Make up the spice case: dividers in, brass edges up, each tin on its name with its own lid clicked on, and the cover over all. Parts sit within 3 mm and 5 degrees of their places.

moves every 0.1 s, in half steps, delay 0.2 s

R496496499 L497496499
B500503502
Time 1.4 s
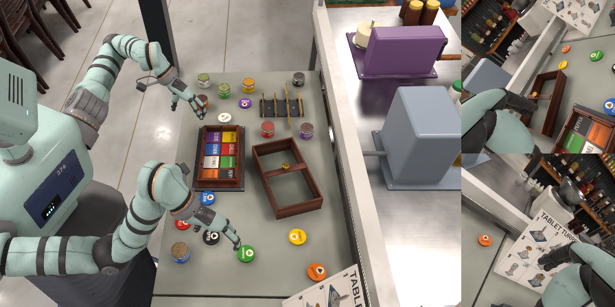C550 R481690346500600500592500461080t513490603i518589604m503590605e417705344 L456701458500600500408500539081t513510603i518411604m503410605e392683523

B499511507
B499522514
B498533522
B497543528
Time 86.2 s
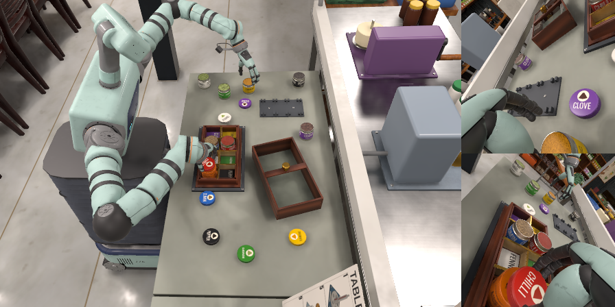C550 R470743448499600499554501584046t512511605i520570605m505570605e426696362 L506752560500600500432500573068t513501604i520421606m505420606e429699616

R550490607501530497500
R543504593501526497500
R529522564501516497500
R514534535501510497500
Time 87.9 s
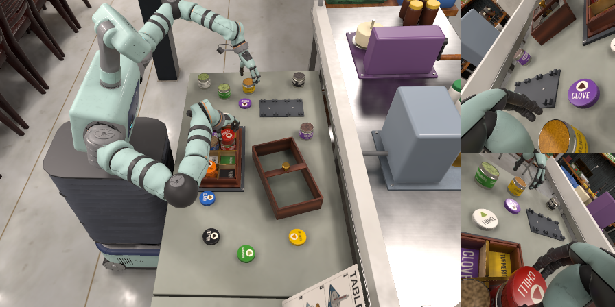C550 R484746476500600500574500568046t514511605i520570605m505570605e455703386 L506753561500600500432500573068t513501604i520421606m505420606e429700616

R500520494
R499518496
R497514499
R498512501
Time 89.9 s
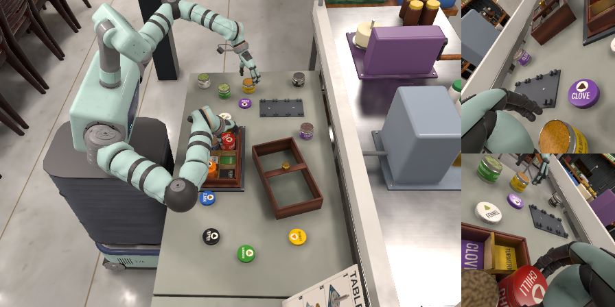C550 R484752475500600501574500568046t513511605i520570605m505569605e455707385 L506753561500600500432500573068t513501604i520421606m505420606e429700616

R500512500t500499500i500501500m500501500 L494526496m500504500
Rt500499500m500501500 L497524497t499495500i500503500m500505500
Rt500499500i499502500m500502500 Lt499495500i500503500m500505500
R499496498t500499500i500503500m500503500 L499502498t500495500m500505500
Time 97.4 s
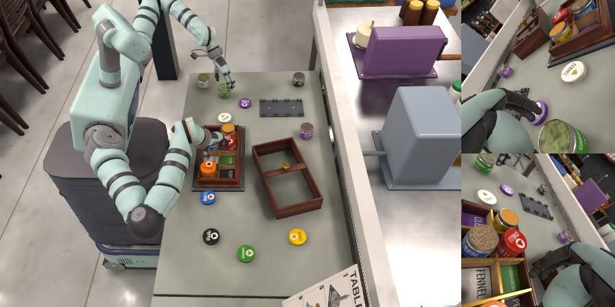C550 R474741457500600500578501563045t513508604i520558605m506572605e443708373 L480753554500600500432500574068t512500604i520421605m505420605e412688619

R473522569i500495500
R481526543502496499500i500495500
R489516518i500495500
R494504502i500495500
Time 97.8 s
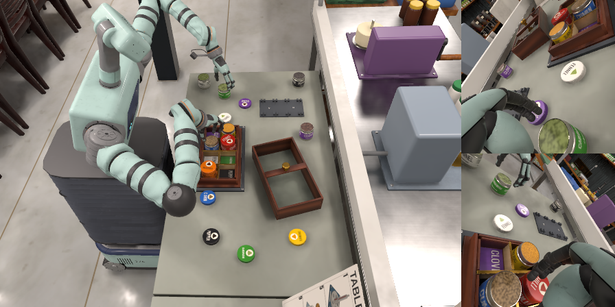C550 R469745475500600499574500567042t513508604i520553605m506572605e455712386 L480753555500600500432500574068t512500604i520421605m505420605e412688619

Ri500495500
Ri500495500
Ri500495500
Ri500495500
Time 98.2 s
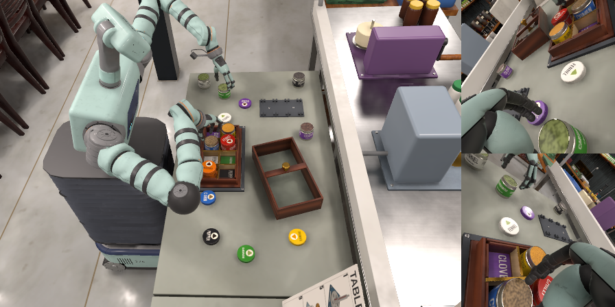C550 R468746476500600500574500568039t513508604i520548605m506572605e455712387 L480753554500600500432501574068t512500604i520421605m505420605e412688619

R499498498t501516498i499494497m499493499
R499498496t500504500i500497499m500498500 L499496496
Rt500506500m500495500
Rt499504501m500496501
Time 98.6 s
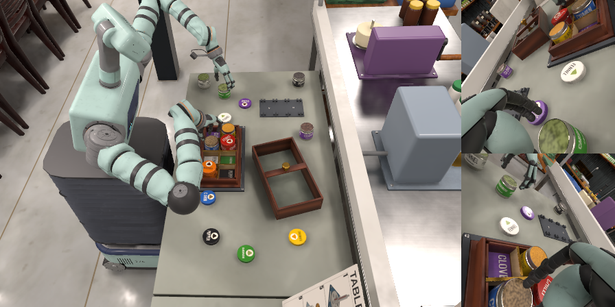C550 R469746476500600500574500568028t513514604i519541604m505568605e455713386 L480753554500600500432500574068t512500604i520421605m505420605e412688619

hold
Rt500505500m500495500
Rt500506500m500495500
Rt500506500m500495500
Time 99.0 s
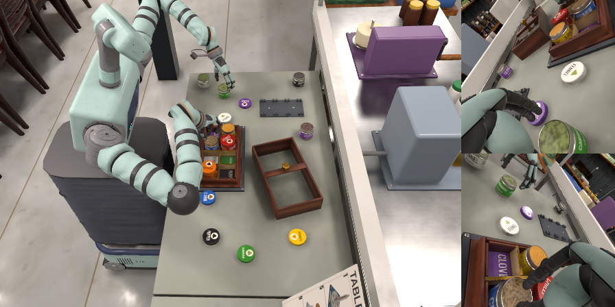C550 R469746476500600500574500568021t513519605i520541605m505564605e455713386 L480753554500600500432501574068t512500604i520421605m505420605e412688619

Rt500506500m500495500
Rt500506500m500495500
Rt500505500m500495500
Rt500505500m500495500
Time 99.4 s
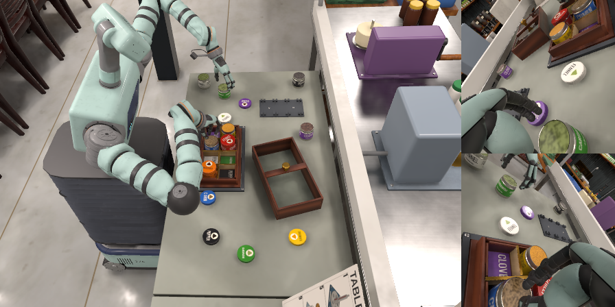C550 R469746476500600500574500568012t513525605i520541605m505558605e455713386 L480753554500600500432501574068t512500604i520421605m505420605e412688619

Rt500505500m500495500
Rt500505500m500495500
R499494496t500497500i500508501m500499500 L497500499t500495500i500504500m500503500
R505480483500502500500t500490500i500516501m500506500 L497512497t500494500i500506500m500505500
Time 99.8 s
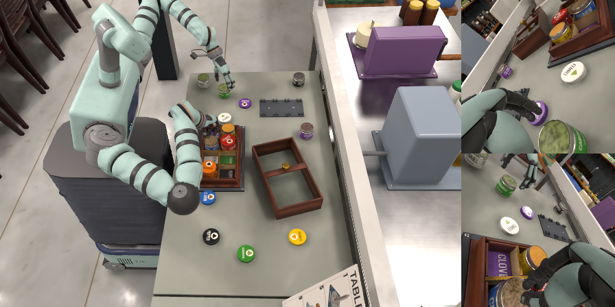C550 R469746476500600500574500568003t513531605i520541605m505552605e455713386 L480753554500600500432501574068t512500604i520421605m505420605e412688619

R513470464500504500500t500484500i501517501m500512500 L496524495t500494500i500506500m500505500
R519478434500506500500t500481500i500521500m500516500 L498526494t500494500i500506500m500505500
R523490407500508500500t500481500i500520500m500518500 L499522496t500495500i500506500m500505500
R517506390500510500500t500481500i499521500m500519500 L497512499t500495500i500506500m500505500
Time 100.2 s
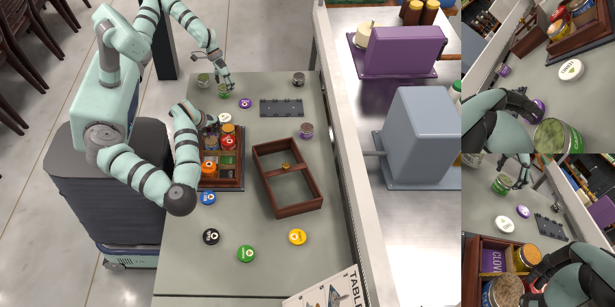C550 R471743471500600500575500566024t513521605i521556606m505559605e449709379 L480757554500600500432501574057t512495604i520427605m505425605e414690619

R506520384500510500500t500484499i499516499m500515499 Lt500495500i500505500m500505500
R491530382500510500500 Lt501500500i500500501m500505500
R478536387497512499500 Lm500505500
R467542399497510499500t500498500i500501500m500501500 Lt501490500i500505500m500503500
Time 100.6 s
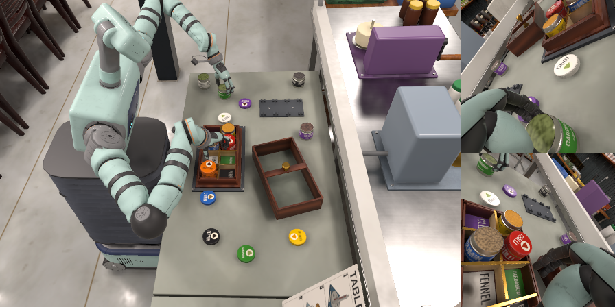C550 R474746447500600501579499561067t513500605i520580606m506580605e425705361 L480760553500600500432501574048t512491604i520431605m505430605e415690619

R463544413498508501500 Lt501475496i499512498m500509498
R470542438501506502500 Lt502463490i499518496m500515495
R479536463500504500500 Lt503463489i498518496m500517495
R490520482 Lt503462488i498520496m500518494
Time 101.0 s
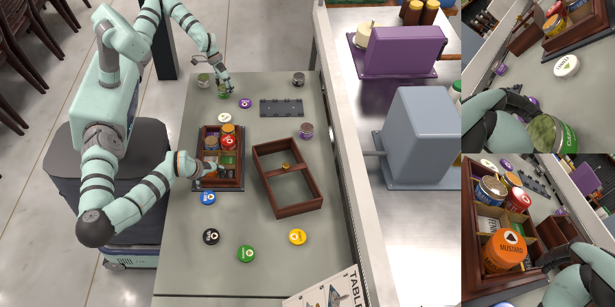C550 R468755426501600500583499555072t513497604i520582605m506582605e402691357 L480760553500600500432501574046t513490604i520432606m505432605e415690619

R496504495 Lt503463488
hold
L497498499
L497498499500500500500
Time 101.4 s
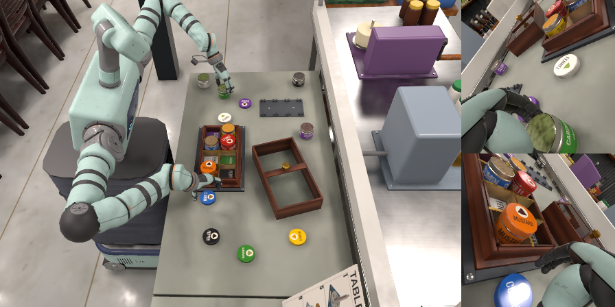C550 R466759422501600500584499554072t513497604i520582605m506582605e401690357 L480760554500600500432500574044t512489605i520432605m505432605e415691619

R498498501 L499494496
L499476484
L500456464
L500448432
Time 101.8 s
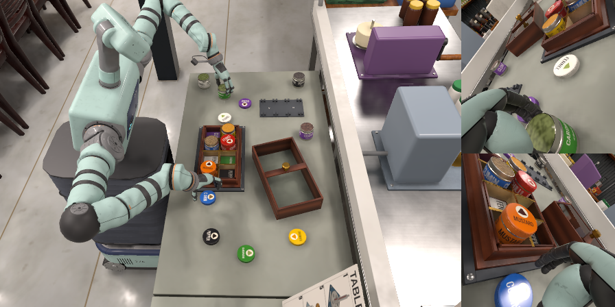C550 R466759422501600500584500554072t513497604i520582605m506582605e401690357 L480759553500600500432500574044t512489604i521432605m506432605e415691619

L501448404e576526480
L502454389e599526463
L503460380
L502462379
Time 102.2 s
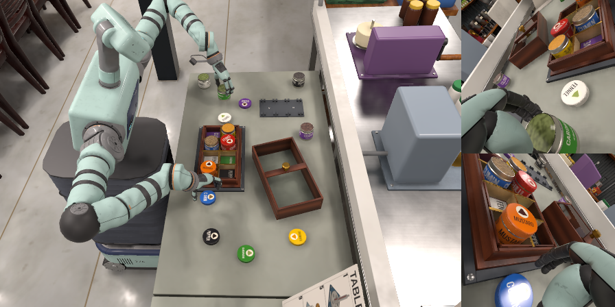C550 R466759422501600500584500554072t513497604i520582605m506582605e401690357 L480749536500600500432500574044t512489604i521432605m506432605e430695614

L500464379
L500468379
L501472377
L501476377
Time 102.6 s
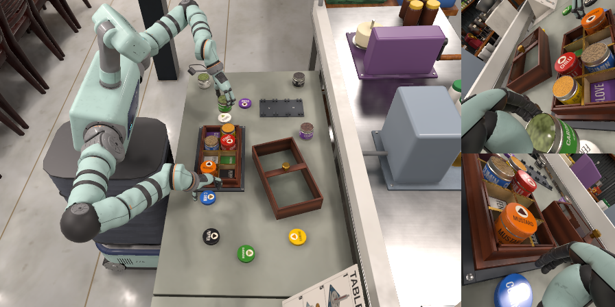C550 R466759422501600500584500554072t513497604i520582605m506582605e401690357 L482741509500600500432500574044t512489604i521432605m506432605e455697597

L501480377
L501488377
L502498383
L499516401
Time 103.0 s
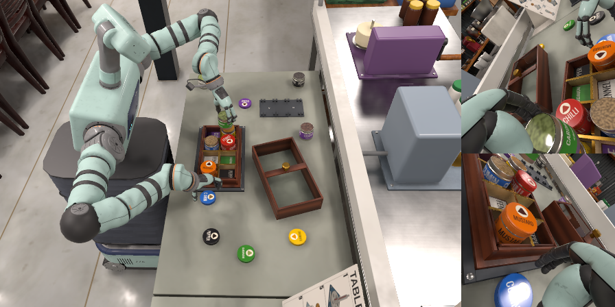C550 R466760422501600500584500554072t513497604i520582605m506582605e401690357 L483737482500600501432499574044t512489604i521432605m506432605e470695570

L499532424
L501544455
L501546478
L501528496t505463488
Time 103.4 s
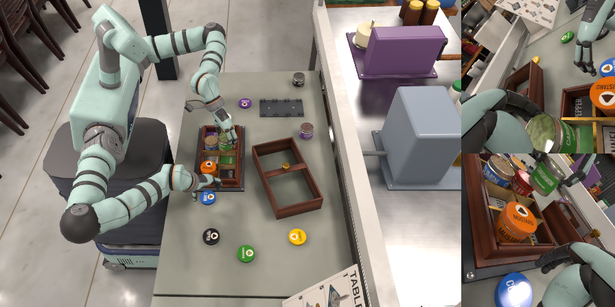C550 R466760422501600500584500554072t513497604i520582605m506582605e401690357 L483742461500600501432499574044t512489604i521432605m506432605e474699552

L499508503
hold
hold
hold
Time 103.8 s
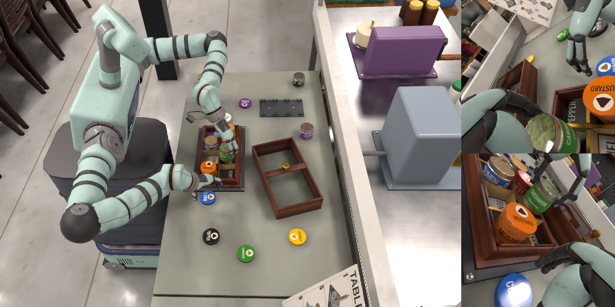C550 R466759422501600500584499554072t513497604i520582605m506582605e401690357 L483747459500600500432500574044t513489605i521432605m506432605e474702551

hold
R497496503 L499496504
R498496505
L498496505
hold
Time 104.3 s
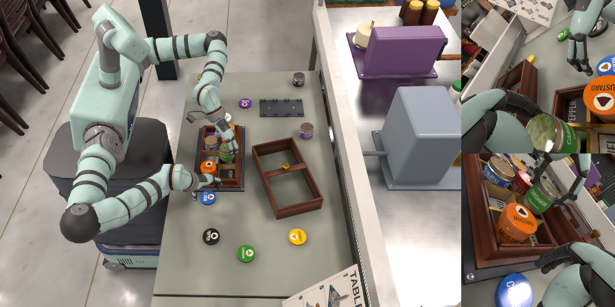C550 R466759422501600500584499554072t513497604i520582605m506582605e401690357 L483747459500600500432500574044t513489605i521432605m506432605e474702551

hold
L498498501
L499500503
L498504505501500502500
L497512503
